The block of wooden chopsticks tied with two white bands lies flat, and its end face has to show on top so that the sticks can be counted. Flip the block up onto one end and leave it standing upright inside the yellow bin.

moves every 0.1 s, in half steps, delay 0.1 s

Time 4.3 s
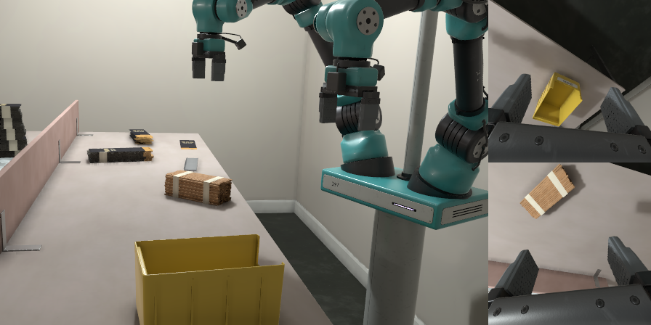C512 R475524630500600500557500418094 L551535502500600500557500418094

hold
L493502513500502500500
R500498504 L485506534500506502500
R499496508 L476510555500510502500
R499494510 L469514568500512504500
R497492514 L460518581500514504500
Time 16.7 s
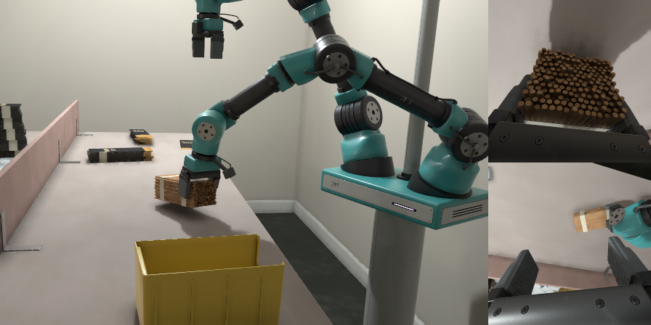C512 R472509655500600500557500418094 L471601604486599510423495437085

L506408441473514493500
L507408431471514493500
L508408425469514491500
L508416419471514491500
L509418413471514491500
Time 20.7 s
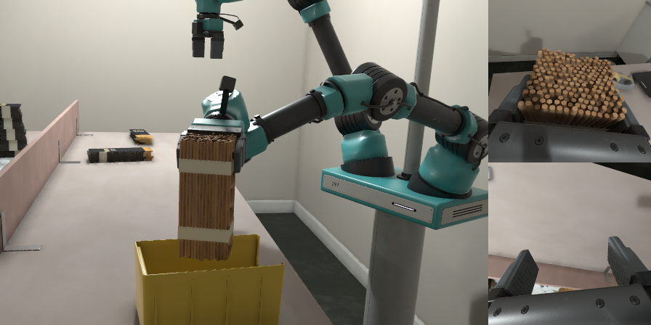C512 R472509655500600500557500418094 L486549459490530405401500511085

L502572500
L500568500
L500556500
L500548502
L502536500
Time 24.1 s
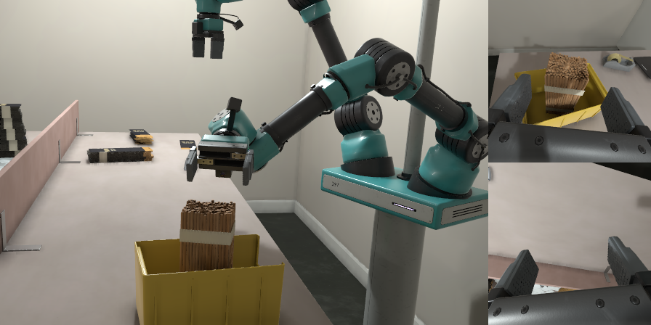C512 R472509655500600500557500418094 L489558481490530405401500511094

done
